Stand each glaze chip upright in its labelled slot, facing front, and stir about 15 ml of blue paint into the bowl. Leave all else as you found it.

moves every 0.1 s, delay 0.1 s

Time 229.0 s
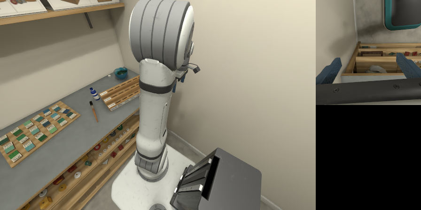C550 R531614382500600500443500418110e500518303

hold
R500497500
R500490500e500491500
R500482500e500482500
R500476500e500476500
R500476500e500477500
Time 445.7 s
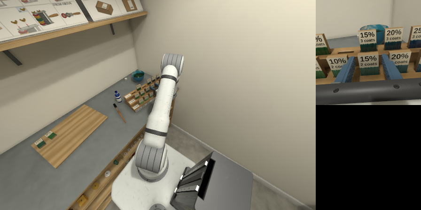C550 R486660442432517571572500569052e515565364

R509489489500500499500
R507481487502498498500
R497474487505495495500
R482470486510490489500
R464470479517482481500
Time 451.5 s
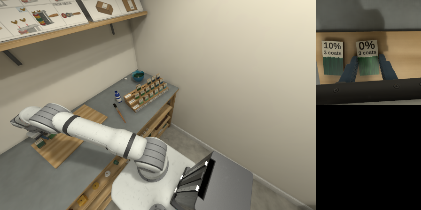C550 R307683330484598507541500591040e399587304

R500500500500500500490
R500498500500500500490
R501494500
R503487501500501500500
R506480503500504499500
R516477511499514499500
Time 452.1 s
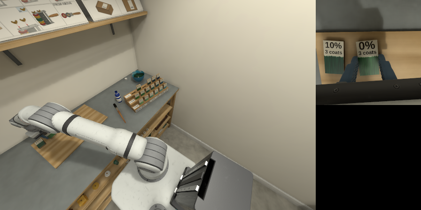C550 R308680330484598507541500591039e399585304

R531477522499527499500
R545481531499539499500
R553487535499546498500
R555496537500548498500
R554504537501547499500
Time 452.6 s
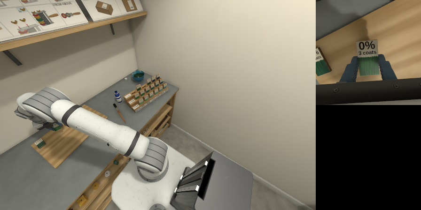C550 R324671342490599512581501559039e407569308

R545511530502539500500
R531517520502527500500
R517520511502515500500
R507520505501506500500
R502515501
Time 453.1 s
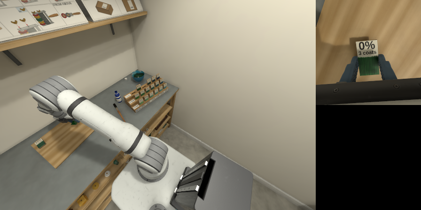C550 R344676355499598517600500505039e413564314

R500509500500500500500
R500504500
hold
hold
hold
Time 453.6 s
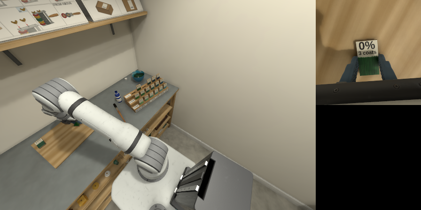C550 R344681355499598518600500503039e412566315

R500501500
R500503500
R500505500
R500506500
R500504500
R500500500
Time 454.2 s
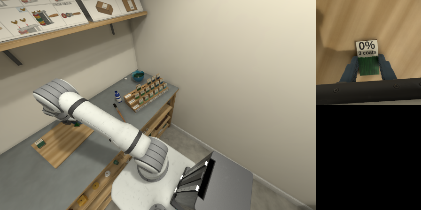C550 R344683355499598518600500503039e411567315

hold
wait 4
R500500500500500500513
hold
hold
hold
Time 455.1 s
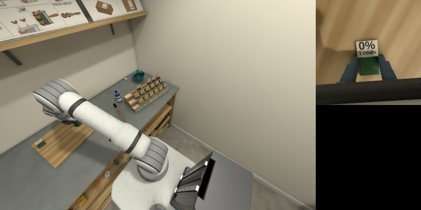C550 R344683355500598518600500503039e411567315

hold
hold
R501499500
R501494500
R500488501498500500500
R500480505488500499500
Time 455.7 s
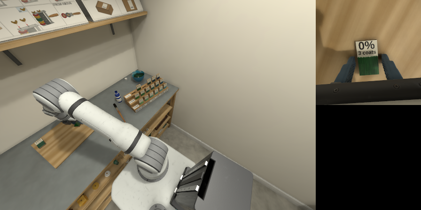C550 R344682355500598518600500503052e412567315

R500476510477500499500
R500481514470500500500
R500490513471500500500
R500499508481500500500
R499504503491500500500
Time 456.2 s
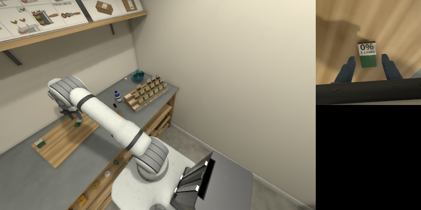C550 R344673360501598482600500503052e414573327

R500504499
hold
hold
hold
R500506500
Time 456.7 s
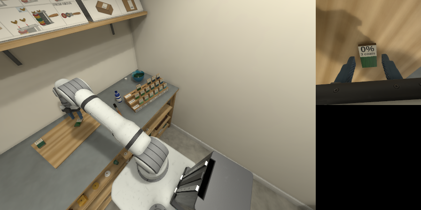C550 R344674361501597474600500503052e414577330

R500512501
R500516501
R500515500
R500511500
R500508500
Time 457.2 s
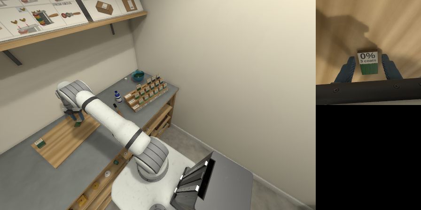C550 R344681361501597474600500503052e413580331

hold
hold
hold
hold
R500500500500500500460
R500500499500500500460
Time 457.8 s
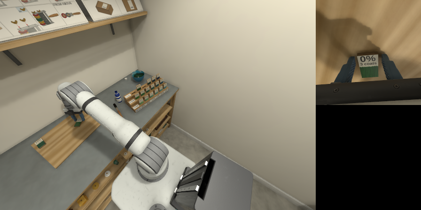C550 R344682361501597474600500503052e412582331

R500500499500500500460
R500499500500500500460
R500499500500500500490
R501500500500500500490
R501499500500500500490
R500495500
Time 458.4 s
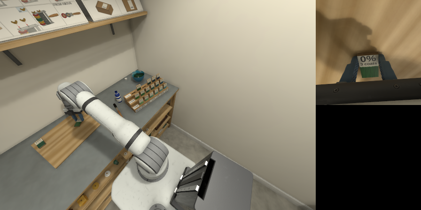C550 R344682361501597474600500503039e412582331

R501489501500501500500
R505477503498507501500
R512467507495516501500
R524460513488531500500
R534461519482545499500
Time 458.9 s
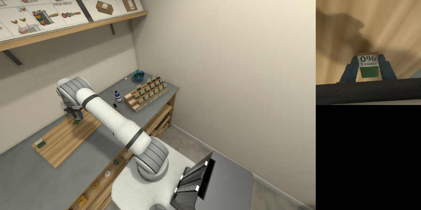C550 R346674362497596472600501492039e416575332

R539465523477552498500
R539470523475553497500
R538474522474551496500
R538477522472550495500
R538479522471549495500
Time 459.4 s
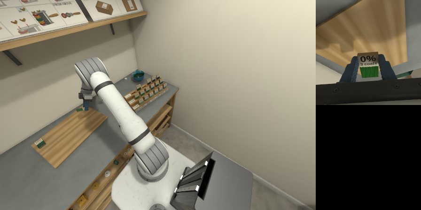C550 R364657373466581453559480422039e437559342

R538480522469549496500
R538481522468548497500
R538482522466547497500
R538483523465545498500
R538484523464544500500
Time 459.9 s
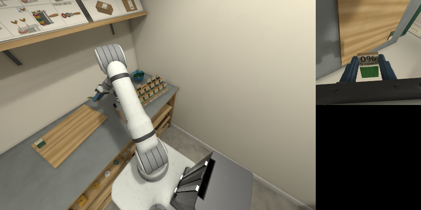C550 R384647384430559460483432429039e456549347

R539485523463544502500
R539486523462543503500
R539487523461542505500
R540487523461542507500
R541488524461541510500
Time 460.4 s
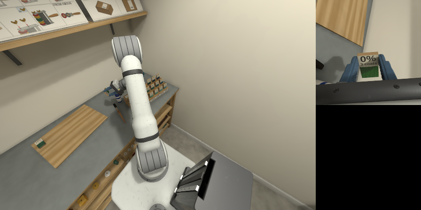C550 R404639396408539492460409512039e473543346

R542489524462541513500
R542491525462540516500
R543493526462540519500
R544495527463539522500
R544500526465538524500
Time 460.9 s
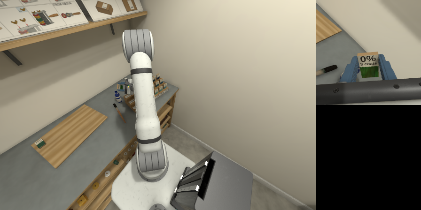C550 R425634408411526538516441579039e483537342

R541507524470534523500
R534515521475529520500
R521523514483518513500
R508527506491508506500
R501521502
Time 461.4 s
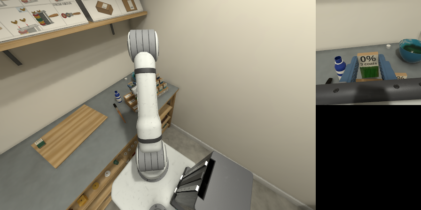C550 R444639419432525569571497571039e486539344

R499512500499501500500
R500505499
hold
hold
hold
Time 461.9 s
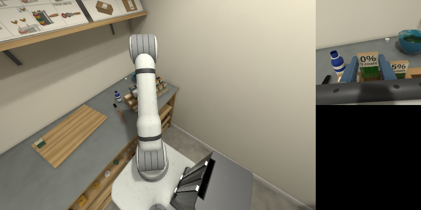C550 R444646419433526570572500569039e486542349

hold
R500502500501500500500
R501504500
R502505500
R502505501
R501506500
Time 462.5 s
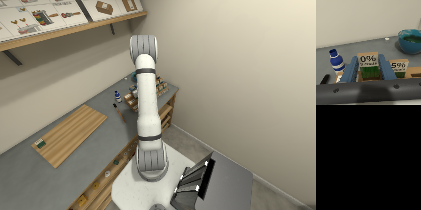C550 R445647419433526570572500569039e486544350

R500506500
R499506500
R500506500
R500506500
R500506500
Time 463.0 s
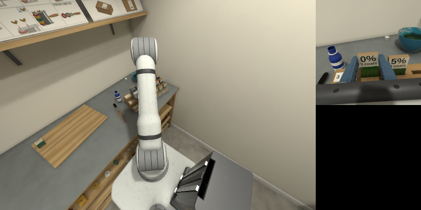C550 R445650419433526570572500569039e486546352

R500506500
R500506500
R500505500
hold
R500501500501500500500
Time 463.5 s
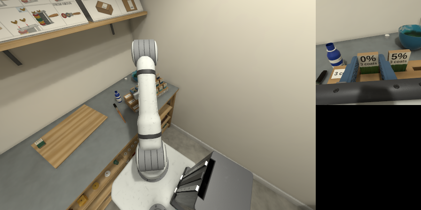C550 R445653419433525570572500569039e486548354

hold
hold
R500500500
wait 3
R500500500500500500513
hold
hold
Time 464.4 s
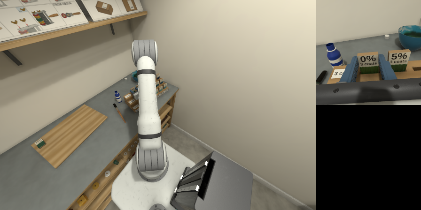C550 R445653419433525570572499569039e486549355

hold
R501499499
R503498497
R506494494
R509489490500499500500
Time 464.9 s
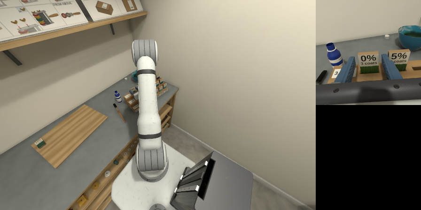C550 R445653419433525570572499569052e486548354

R507484487502497498500
R495482485507492494500
R478482482513484490500
R460487474521473484500
R449492466528464479500
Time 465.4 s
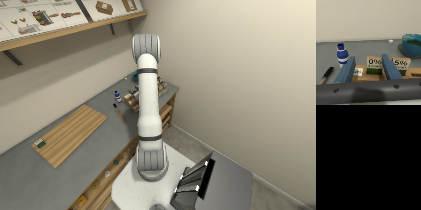C550 R444645412427524564563487576052e488542348

R444497462532460478500
R443500462534458481500
R445503463536457484500
R447505464537457487500
R448506464538457491500
